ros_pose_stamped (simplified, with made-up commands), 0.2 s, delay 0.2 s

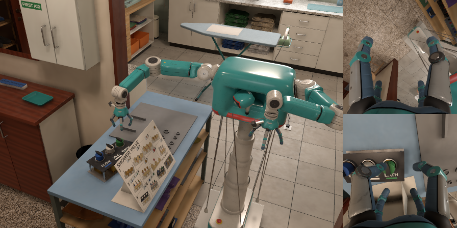R 358 -668 208, 1 1 -100, -47 88 0, 73, tips 0 -44 123, 42 0 123, 0 43 123, -43 0 123. L 396 140 390, 0 0 -100, 0 -100 0, 126, tips 0 73 123, 73 0 123, 0 -73 123, -73 0 123. Base. Camera 1730 190 1348, -77 -31 -55, -38 92 2
right_pose: {position: {x: 0.3577, y: -0.6679, z: 0.2080}, orientation: {x: -0.242, y: 0.970, z: 0.002, w: 0.005}}
right_gripper: {position: 0.0727}
right_thumb: {thumb_x: 0.0000, thumb_y: -0.0436, thumb_z: 0.1232}
right_index: {index_x: 0.0423, index_y: 0.0000, index_z: 0.1229}
right_middle: {middle_x: 0.0000, middle_y: 0.0426, middle_z: 0.1233}
right_ring: {ring_x: -0.0426, ring_y: 0.0000, ring_z: 0.1229}
left_pose: {position: {x: 0.3958, y: 0.1404, z: 0.3898}, orientation: {x: -1.000, y: 0.001, z: 0.002, w: 0.001}}
left_gripper: {position: 0.1261}
left_thumb: {thumb_x: 0.0000, thumb_y: 0.0727, thumb_z: 0.1231}
left_index: {index_x: 0.0728, index_y: 0.0000, index_z: 0.1231}
left_middle: {middle_x: 0.0000, middle_y: -0.0728, middle_z: 0.1231}
left_ring: {ring_x: -0.0727, ring_y: 0.0000, ring_z: 0.1231}
base: {forward: 0.0000, left: 0.0000, turn_left: 0.000}

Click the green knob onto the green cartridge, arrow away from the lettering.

right_pose: {position: {x: 0.3338, y: -0.6662, z: 0.2299}, orientation: {x: -0.242, y: 0.970, z: 0.005, w: 0.004}}
right_gripper: {position: 0.0800}
right_thumb: {thumb_x: 0.0000, thumb_y: -0.0462, thumb_z: 0.1231}
right_index: {index_x: 0.0458, index_y: 0.0000, index_z: 0.1228}
right_middle: {middle_x: 0.0000, middle_y: 0.0461, middle_z: 0.1231}
right_ring: {ring_x: -0.0463, ring_y: 0.0000, ring_z: 0.1227}
left_pose: {position: {x: 0.3953, y: 0.1406, z: 0.3899}, orientation: {x: -1.000, y: 0.001, z: 0.001, w: 0.001}}
left_ring: {ring_x: -0.0728, ring_y: 0.0000, ring_z: 0.1231}
base: {forward: 0.0002, left: 0.0000, turn_left: -0.001}
